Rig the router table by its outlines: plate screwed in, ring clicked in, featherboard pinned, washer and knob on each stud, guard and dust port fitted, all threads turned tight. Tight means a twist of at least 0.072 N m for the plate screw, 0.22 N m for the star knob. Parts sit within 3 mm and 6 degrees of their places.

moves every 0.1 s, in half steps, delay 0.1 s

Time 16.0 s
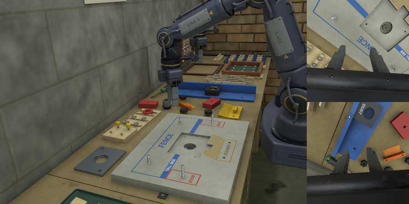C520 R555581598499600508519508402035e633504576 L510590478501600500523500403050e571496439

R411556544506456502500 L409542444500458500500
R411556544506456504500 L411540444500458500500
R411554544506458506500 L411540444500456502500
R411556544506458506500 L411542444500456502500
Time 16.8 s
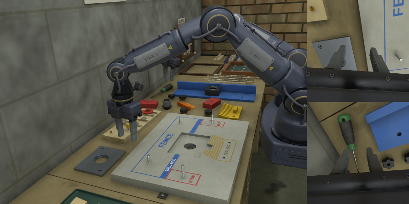C520 R517608618489599511573516433035e599536586 L469609454501600500579499438050e543518445

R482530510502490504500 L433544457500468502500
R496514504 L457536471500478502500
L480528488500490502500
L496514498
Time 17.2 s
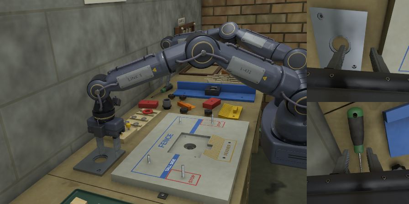C520 R513614620487598511577517439035e594545586 L457619447501600501590500456050e532536444

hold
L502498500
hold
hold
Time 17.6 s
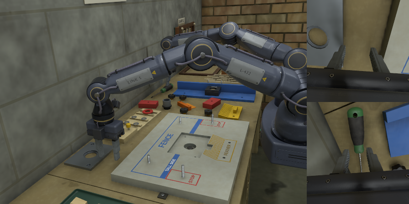C520 R513614620487598511577517439035e594545586 L456620446500600501590500456050e531537444

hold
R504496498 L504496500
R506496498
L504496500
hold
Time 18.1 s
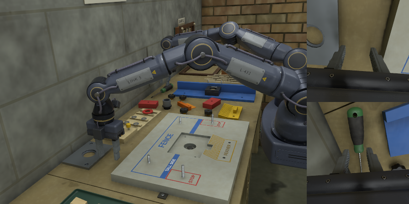C520 R513613619487598511577518439035e594545586 L456620446500600501590500456050e531537444

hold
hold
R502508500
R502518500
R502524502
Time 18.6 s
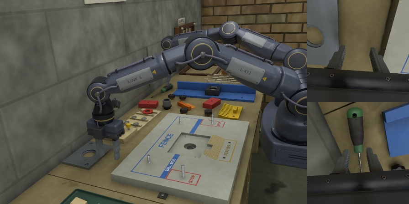C520 R513614620487598511577517439035e594545586 L456620447500600501590500456050e532537444

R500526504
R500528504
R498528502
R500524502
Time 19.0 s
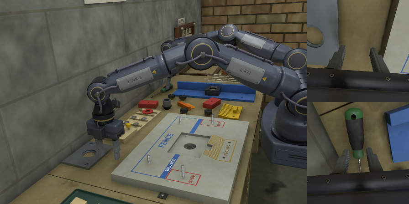C520 R513620620487598511577517439035e593548586 L456620447500600501590500456050e532537444

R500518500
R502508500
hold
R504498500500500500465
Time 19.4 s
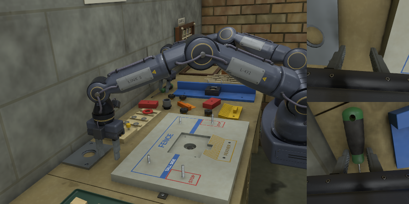C520 R512624621487598511577517439035e592551586 L456620447500600501590500456050e532537444

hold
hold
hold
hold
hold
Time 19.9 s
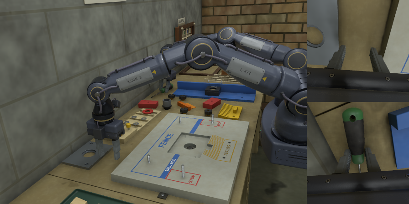C520 R512624621487598511577517439026e592551586 L456620447500600501590500456050e532537444

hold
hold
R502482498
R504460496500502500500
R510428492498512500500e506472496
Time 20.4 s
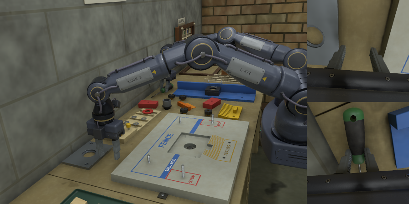C520 R512623621487599511577517439025e592550586 L456620447500600501590500456050e532537444

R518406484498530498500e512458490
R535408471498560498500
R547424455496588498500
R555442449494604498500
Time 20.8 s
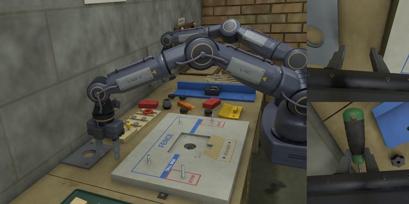C520 R516606617490599513560516422025e596539584 L456620447500600501590500456050e532537444

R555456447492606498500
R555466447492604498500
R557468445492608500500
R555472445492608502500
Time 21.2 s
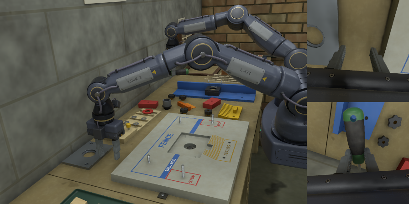C520 R527595606501599511487512402025e602525579 L456620447500600501590500456050e532537444

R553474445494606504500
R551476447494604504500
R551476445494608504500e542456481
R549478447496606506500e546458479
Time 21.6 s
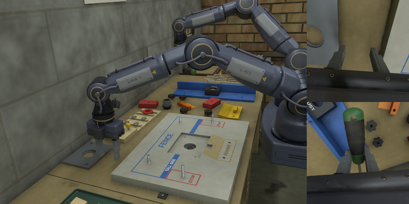C520 R538590594505600504419506442025e610513574 L456620447500600501590500456050e532537444

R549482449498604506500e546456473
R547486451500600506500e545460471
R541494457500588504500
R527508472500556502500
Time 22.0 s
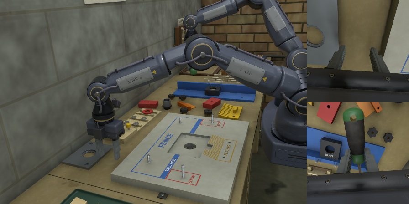C520 R548586582501600500401501516025e621503568 L456620447500600501590500456050e532537444

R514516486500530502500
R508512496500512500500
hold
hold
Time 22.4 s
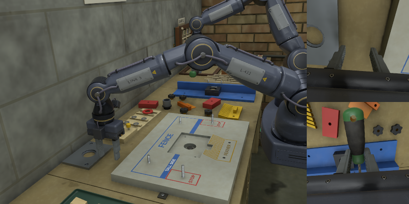C520 R552589578500600500410500544025e624501566 L456620447500600501590500456050e531537444

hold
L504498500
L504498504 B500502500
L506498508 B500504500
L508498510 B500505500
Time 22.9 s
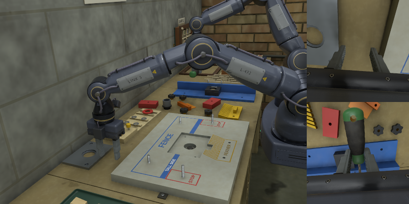C520 R552589578500600500410500544025e624501566 L456620447500600501590500456050e532537444

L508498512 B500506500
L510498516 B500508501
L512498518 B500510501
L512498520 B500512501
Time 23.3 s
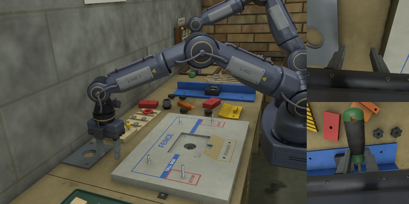C520 R550589575500600500410500543025e623501563 L457620447500600500590500456050e531535443

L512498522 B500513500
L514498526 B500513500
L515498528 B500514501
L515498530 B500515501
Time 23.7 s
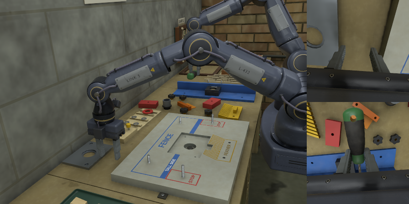C520 R548589570500600500410500543025e620501558 L457620447500600501590500456050e530533441

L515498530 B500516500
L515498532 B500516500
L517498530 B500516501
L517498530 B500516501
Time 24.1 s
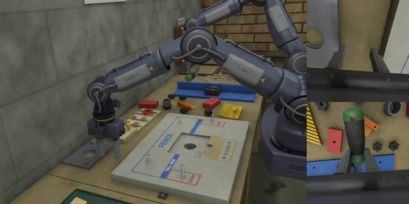C520 R544589563500600500410500543025e617501552 L457620447500600501590500456050e529531438

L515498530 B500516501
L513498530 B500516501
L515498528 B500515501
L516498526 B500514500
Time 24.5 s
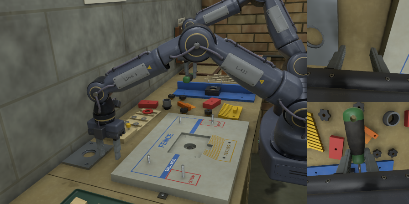C520 R541589557500600500410500543025e614501546 L457620447500600501590500457050e528529434

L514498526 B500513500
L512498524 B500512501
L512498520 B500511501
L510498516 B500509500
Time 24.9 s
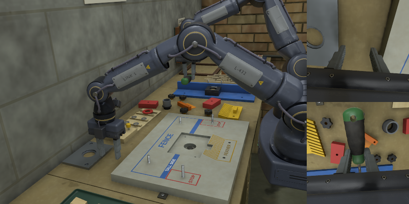C520 R538589551500600500410500543025e611501540 L457620447500600501590500457050e527527432

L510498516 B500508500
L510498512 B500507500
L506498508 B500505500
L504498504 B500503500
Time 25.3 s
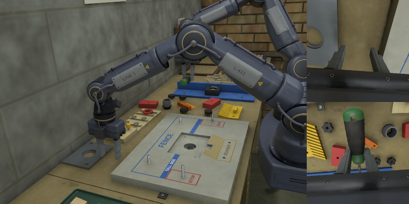C520 R537589548500600500410500543025e609501537 L457620447500600501590500457050e526527430

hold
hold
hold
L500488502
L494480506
